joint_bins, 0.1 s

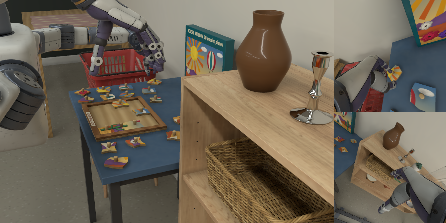R joints 51 132 -3 130 131 -75 27, 278 -332 419, 0 0 -100, 100 0 0, 96, tips 15 -12 123, 21 106 124, 4 106 125, -13 107 122, -28 104 102. L joints 76 60 -80 53 70 -51 28, 660 612 68, 0 -2 -100, -87 -50 1, 14, tips 15 -26 124, 15 -67 125, 7 -44 74, -10 -40 66, -22 -39 60. Torso joints 599. Camera 108 -967 624, 34 84 -42, 93 -37 0

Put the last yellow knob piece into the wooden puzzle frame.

128 128 128 128 128 128 128 255 128 128 128 128 128 128 128 128 128 128 128 128 128 128 128 128 118 132 106 134 131 112 38 128 128 128 128 128 128 128 128 128 128 128 128 128 128 128 128
